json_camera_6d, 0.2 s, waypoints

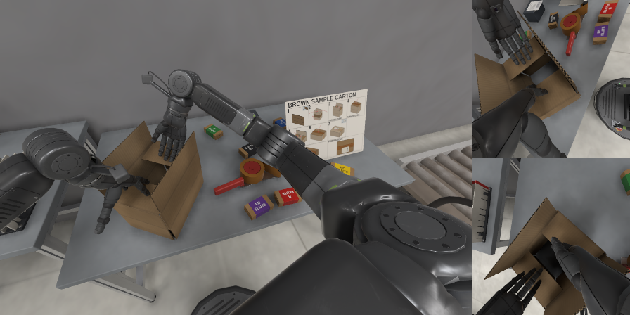R -240 -10 554, -37 90 -23, -19 17 97, 20, tips 55 104 74, 25 134 107, 4 143 113, -18 128 112, -37 110 98. L -290 138 486, -11 92 38, -21 35 -91, 96, tips 17 31 114, 24 -125 115, 1 -157 97, -17 -140 103, -34 -109 99. Base. Head -32 46. Camera 669, 1 -68 -73
{"right": {"position": [-0.240, -0.010, 0.554], "rotation": [-0.910, -0.402, -0.105, -0.186, 0.168, 0.968], "gripper": 0.020, "thumb": [0.055, 0.104, 0.074], "index": [0.025, 0.134, 0.107], "middle": [0.004, 0.143, 0.113], "ring": [-0.018, 0.128, 0.112], "little": [-0.037, 0.110, 0.098]}, "left": {"position": [-0.290, 0.138, 0.486], "rotation": [0.972, 0.176, -0.155, -0.209, 0.352, -0.912], "gripper": 0.096, "thumb": [0.017, 0.031, 0.114], "index": [0.024, -0.125, 0.115], "middle": [0.001, -0.157, 0.097], "ring": [-0.017, -0.140, 0.103], "little": [-0.034, -0.109, 0.099]}, "base": [0.000, 0.000, 0.000], "head": [-0.560, 0.803]}

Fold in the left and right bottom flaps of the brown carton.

{"right": {"position": [-0.237, -0.040, 0.546], "rotation": [-0.910, -0.403, -0.099, -0.186, 0.184, 0.965], "gripper": 0.019, "thumb": [0.055, 0.104, 0.074], "index": [0.025, 0.135, 0.106], "middle": [0.001, 0.141, 0.113], "ring": [-0.016, 0.135, 0.107], "little": [-0.037, 0.110, 0.098]}, "left": {"position": [-0.294, 0.132, 0.456], "rotation": [0.972, 0.177, -0.154, -0.208, 0.349, -0.914], "gripper": 0.096, "thumb": [0.018, 0.031, 0.114], "index": [0.023, -0.125, 0.114], "middle": [0.004, -0.151, 0.103], "ring": [-0.017, -0.140, 0.103], "little": [-0.034, -0.109, 0.099]}, "base": [0.000, 0.000, 0.000], "head": [-0.558, 0.803]}
